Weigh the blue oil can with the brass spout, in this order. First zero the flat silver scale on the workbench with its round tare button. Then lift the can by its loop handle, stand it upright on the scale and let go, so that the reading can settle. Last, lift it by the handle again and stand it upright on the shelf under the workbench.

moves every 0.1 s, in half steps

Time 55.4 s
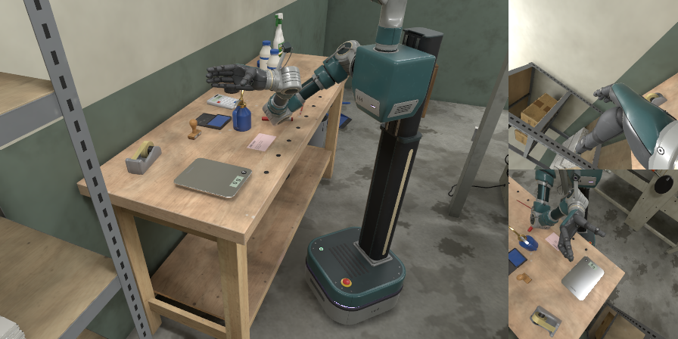C534 R477586498445488418418490556096t515488623i521606624m504606625r487607622l472604602e521651582

R503498499
Rt507504501i500503499m500501500
Rt537527501i501509496m500509499r500504499
R504500498t557557487i503525486m500522495r499513495l497504497
Rt549581466i505530479m500538483r497528485l494509493
Rt509585454i504527478m500534480r496530480l490516486
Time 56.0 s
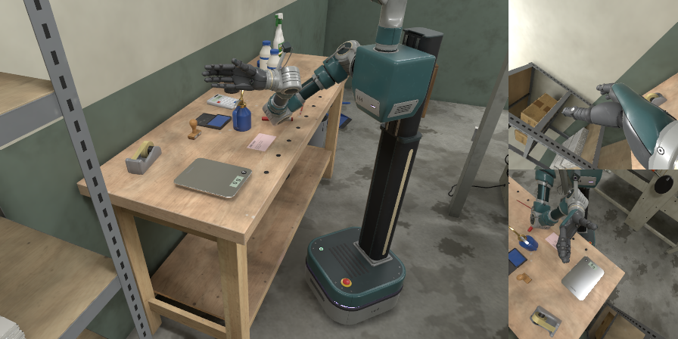C534 R477586498445488418418490556072t575543611i524628612m504631619r486622616l469607601e521651582

Rt484559465i503515485m501521484l491516485
Ri501505495m501508492r498509492l495507493
Rt489509496i499500500m500501499l498502497
Rt495494506i493477518m499479514r500489509l499499501
Rt492479512i491443526m499426519r502449521l502477512
